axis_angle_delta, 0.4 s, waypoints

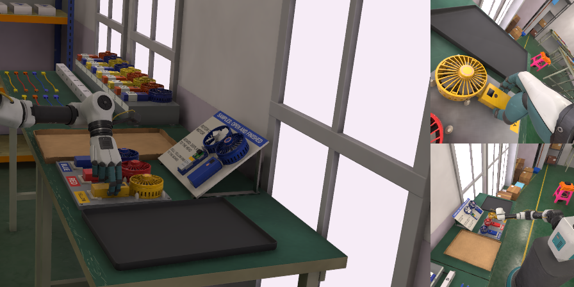R 294 -649 36, 1 0 -100, -49 -87 0, 37, tips 15 18 124, 24 70 125, 7 70 124, -10 43 56, -22 42 51. Base. Camera -831 -1784 645, 78 56 -28, 60 -79 9

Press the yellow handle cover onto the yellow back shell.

position: 0.0 0.1 0.1; rotation: 0.50 0.48 0.72 0.1; gripper: 2.3; thumb: 0.0 0.4 0.0; index: 0.0 -0.1 0.0; middle: 0.0 -0.1 0.0; ring: 0.0 0.0 0.0; little: 0.1 -0.1 0.0
base: 0.0 0.0 0.0
